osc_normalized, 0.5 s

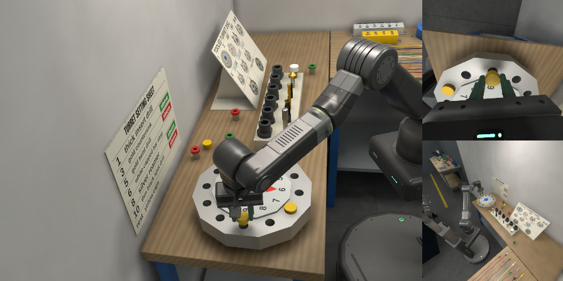R 694 219 111, -3 -14 -99, 98 -19 0, 32. Base. Camera 781 919 895, -5 -80 -60, -98 16 -13

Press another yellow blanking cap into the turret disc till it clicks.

[0.008, 0.008, -0.089, -0.006, -0.005, -0.010, 0.68, 0.000, 0.000, 0.000]
